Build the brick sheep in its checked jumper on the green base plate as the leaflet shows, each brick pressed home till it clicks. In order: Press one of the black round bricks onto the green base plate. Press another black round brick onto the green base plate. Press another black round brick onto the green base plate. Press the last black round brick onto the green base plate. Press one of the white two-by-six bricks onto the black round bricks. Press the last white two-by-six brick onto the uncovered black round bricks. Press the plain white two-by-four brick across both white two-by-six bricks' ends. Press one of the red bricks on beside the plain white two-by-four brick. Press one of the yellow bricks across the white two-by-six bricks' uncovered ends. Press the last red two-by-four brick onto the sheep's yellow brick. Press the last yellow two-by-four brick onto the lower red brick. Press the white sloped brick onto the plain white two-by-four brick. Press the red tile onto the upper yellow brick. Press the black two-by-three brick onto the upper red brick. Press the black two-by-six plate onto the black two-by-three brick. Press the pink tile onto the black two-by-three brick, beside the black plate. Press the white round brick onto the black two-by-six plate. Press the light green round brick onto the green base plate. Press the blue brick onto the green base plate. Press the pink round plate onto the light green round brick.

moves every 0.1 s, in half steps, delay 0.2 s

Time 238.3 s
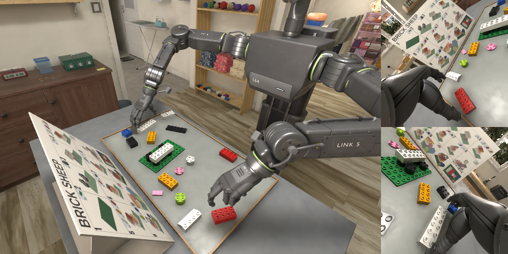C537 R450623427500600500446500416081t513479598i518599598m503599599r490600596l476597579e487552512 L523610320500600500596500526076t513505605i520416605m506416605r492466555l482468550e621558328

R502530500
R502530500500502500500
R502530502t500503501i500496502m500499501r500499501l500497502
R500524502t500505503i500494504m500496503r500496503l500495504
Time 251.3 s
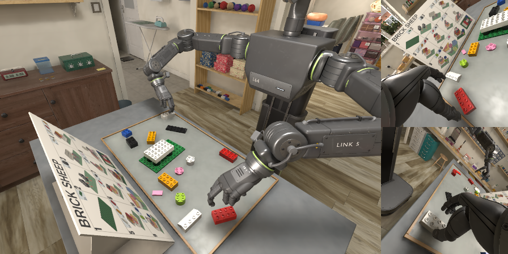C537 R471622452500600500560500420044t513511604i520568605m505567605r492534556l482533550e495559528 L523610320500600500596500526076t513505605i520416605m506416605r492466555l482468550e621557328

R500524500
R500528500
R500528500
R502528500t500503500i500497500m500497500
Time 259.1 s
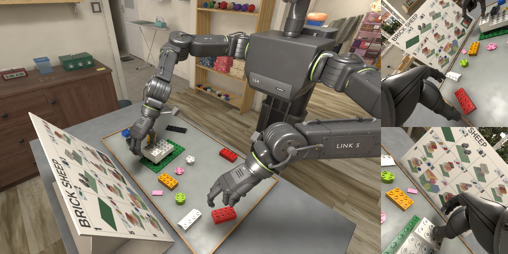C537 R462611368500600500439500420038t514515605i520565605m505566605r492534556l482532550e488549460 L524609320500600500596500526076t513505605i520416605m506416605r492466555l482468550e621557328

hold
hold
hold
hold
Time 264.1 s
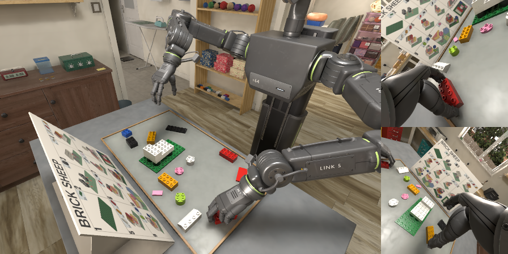C537 R477582402500600500439500420076t513495604i520583605m505583605r492534556l482532550e487534497 L523630321500600500596500526060t513497605i520425605m506425605r492466554l482467549e618565329

L453430558500528500500r500500498l501500498
L432430583500540500500r500500498l500500498
L419434598500548500500m500509499r500500498l500500498
L410440608500550500500e409484522
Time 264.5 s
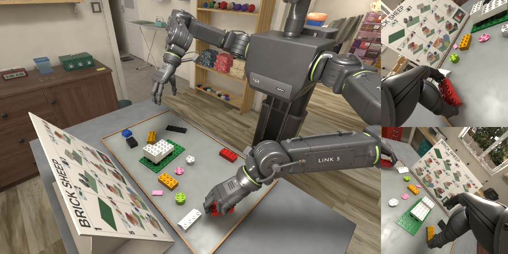C537 R477582402500600500439500420076t513495604i520583605m505583605r492534556l482532550e487534497 L519622326500600500598500518059t513497605i520426605m506425605r492466552l483467547e614562329

L406446613500552500500r500500498l500500498e400486531
L403454616500552500500e392488539
L403462618500552502500e386494548
L401474618500552502500r500499499l500499499
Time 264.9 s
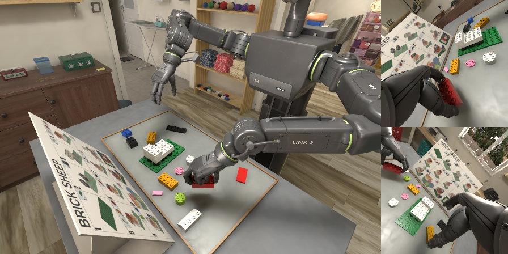C537 R477582402500600500439500420076t513495604i520583605m505583605r492534556l482532550e487533497 L504613342501600500600499492059t513497605i520426605m506425605r492467550l482467545e599559333

L402482620500552502500
L402492620500552502500
L402500620500552502500
L410514610500548502500r499499499l500499499
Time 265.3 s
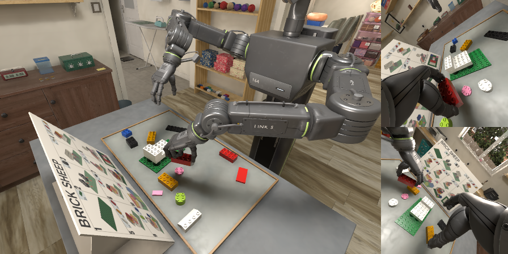C537 R477582402500600500439500420076t513495604i520583605m505583605r492534556l482532550e487534497 L489609360501600500593499464059t513497605i520426605m506425605r492466548l482466543e581561343

L421530598500542502500
L444542572500528502500
L467548546
L486536521
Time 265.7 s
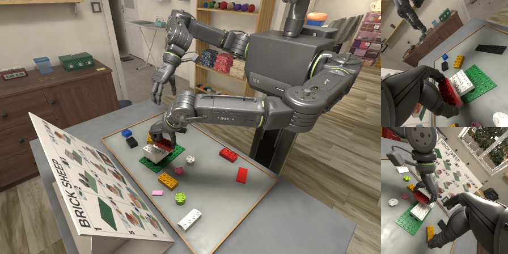C537 R477582403500600500439500420076t513495604i520583605m505583605r492534556l482532550e487534497 L474611376501600500581500442059t513497605i520426605m506425605r491465548l482465543e564565360

hold
hold
hold
hold
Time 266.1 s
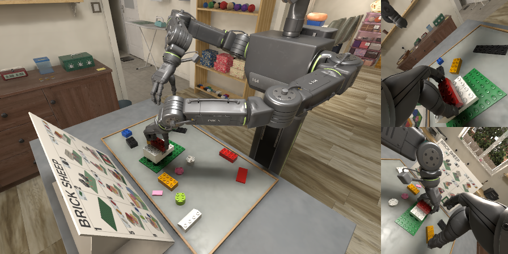C537 R477582402500600500439500420076t513495604i520583605m505583605r492534556l482532550e487534497 L471617380500600500579500438059t513497605i520426605m506425605r491465547l482465543e562568364

hold
hold
L506498499
hold
L506498499
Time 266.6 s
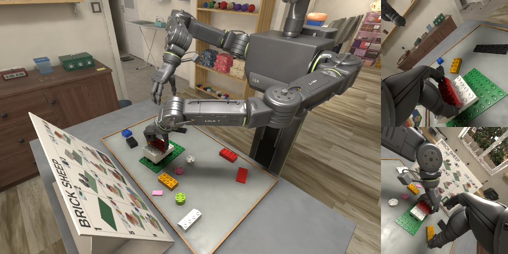C537 R477582403500600500439500420076t513495604i520583605m505583605r492534556l482532550e487534497 L470617380500600500579500439059t513497605i520426605m506425605r491465547l482465543e562568364

hold
hold
L502500498
L499500494
L499502494
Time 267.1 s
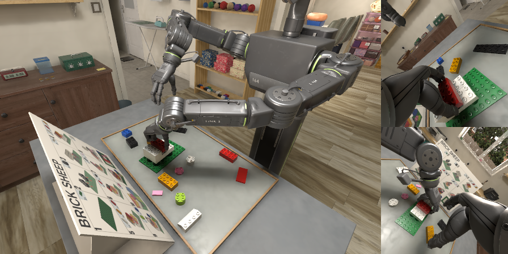C537 R477582402500600500439500420076t513495604i520583605m505583605r492534556l482532550e487534497 L471617380500600500579500439059t513497605i520426605m506425605r491465547l482465543e562568364

L501502496
L502504500
L504504501
L504506501
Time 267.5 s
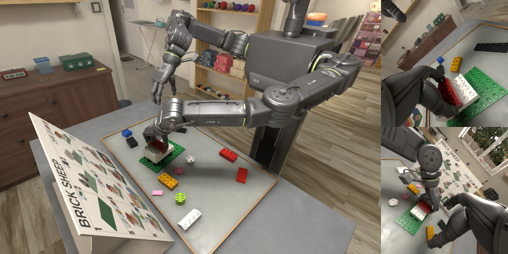C537 R477582403500600500439500420076t513495604i520583605m505583605r492534556l482532550e487534497 L470618379500600500579500439059t513497605i520426605m506425605r491465547l482465543e561568365

L504506501
hold
L504504499
hold
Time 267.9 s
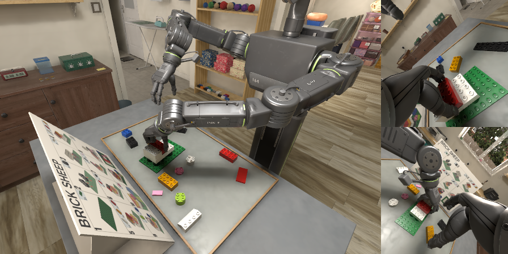C537 R477582403500600500439500420076t513495604i520583605m505583605r492534556l482532550e487534497 L470618379500600500579500439059t513497604i520426605m506426605r491465547l482465543e561569366

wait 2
L504500499t501491500i500505500m500504500
L504498499t500499500i500500501m500500501
L504496499t500501500i500499500m500499500
Lt500501500i500498500m500498500
Lt500502500m500498499
Lt500502500i500497500m500497500
L504490501t500505500i500495500m500495500r500501502l500500502
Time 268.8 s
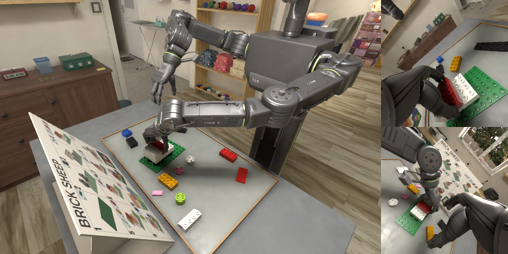C537 R477582402500600500439500420076t513495604i520583605m505583605r492534556l482532550e487534497 L470618379500600500579500439064t513500604i520423605m506423605r491465547l482465543e561569366

L504484501t500503500r500501505l500501503
L506474501500500502500l501502505e501484494
L504468501503500503500t500496500i500503500m500503500r500500506l501502506e503484493
L499464504503500505500t500490500i500509500m500510500e502484498
L492464510506500507500t500494500i500510500m500507500l500500502e495490507
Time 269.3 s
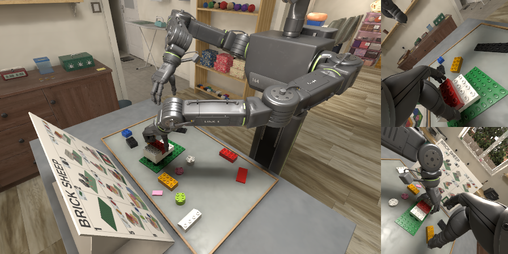C537 R477582403500600500439500420076t513495604i520583605m505583605r492534556l482532550e487534497 L470616379499600500579501439072t513503604i520419605m506419605r491466552l482467547e561567364

L484472518506500509500t500494500i500504500m500505500e487490517
L477484524508500508500t500498500m500501500e481498533
L477498524506500509500t500492500i500501500m500504500r500500499
L482510518506500507500t500498500m500502500r500501500
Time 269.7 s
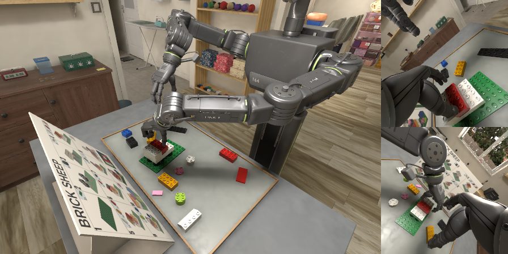C537 R477582402500600500439500420076t513495604i520583605m505583605r492534556l482532550e487534497 L468611381496600503579505439055t513495604i520428606m506427605r491466555l482468550e560565366

L489516513t500495500i500502500m500503500
L495518507t500501500m499500500
L501522504
L502526502
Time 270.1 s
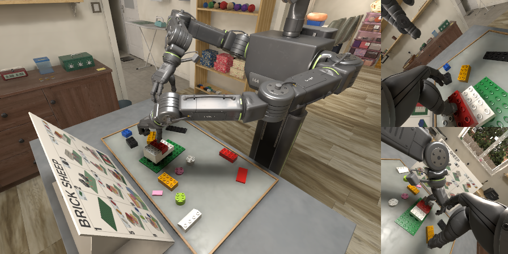C537 R477582402500600500439500420076t513495604i520583605m505583605r492534556l482532550e487534497 L464613384493600506578510439048t513490604i520429606m505430605r491467555l482467550e558567370

L504528501
L505534503
L502536502m501500500
L500536500t501502501
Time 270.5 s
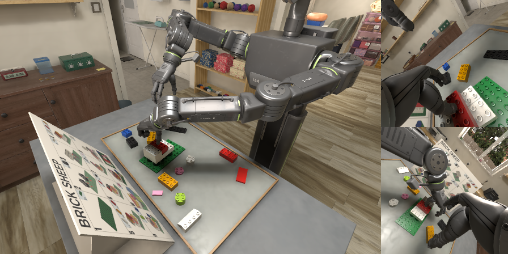C537 R478581403500600500439500420076t513495604i520583605m505583605r492534556l482532550e487534497 L464614384492600506579509439049t513491604i520429606m505429605r491467555l482467550e557568372

hold
L500532498
L501520496t503502502
L503506495t504502502
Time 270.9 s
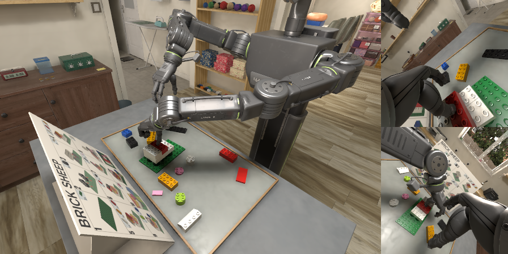C537 R478581403500600500439499420076t513495604i520583605m505583605r492534556l482532550e487534497 L464615385494600504579508439050t510491604i520429606m506429605r491467555l482467550e556568375

L506488492
L508474492t504503501
L511464493t503504500
L512460497
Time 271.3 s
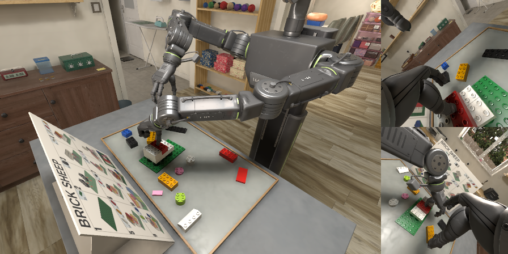C537 R477582402500600500439500420076t513495604i520583605m505583605r492534556l482532550e487534497 L464614384494600505579508439050t514492605i520429606m506429605r491467555l482467550e557568371

L510470500t499500500
Lt498499499
Lt498498499
hold
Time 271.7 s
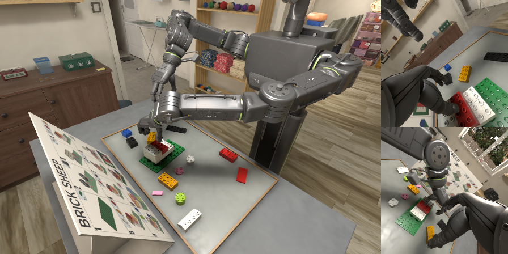C537 R477581403500600500439500420076t513495604i520583605m505583605r492534556l482532550e487534497 L465610384492600506579509439052t514494605i520429606m506429605r491467555l482467550e559566368

hold
hold
L513482495
R500502502 L524468488t500503500i500498500m500498500
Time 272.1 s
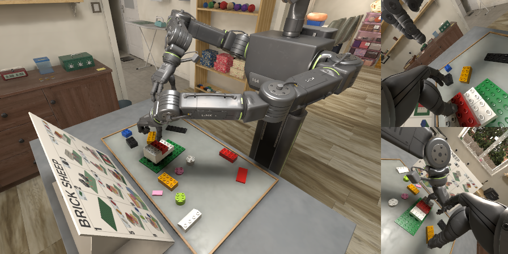C537 R477582402500600500439500420076t513495604i520583605m505583605r492534556l482532550e487534497 L465609383492600506579510439050t513492604i520429606m506429605r491467555l482467550e559566368

R493516504500492500500 L546460469500494498500t500508500i500492500m500492500e542480433
R483536506500482500500 L573462453498490498500t500513500i500488500m500487500e568478403
R471560507500468500500 L599472437497484497500e593478385
R463580508500458500500 L617482427497482497500t500506500e609482383
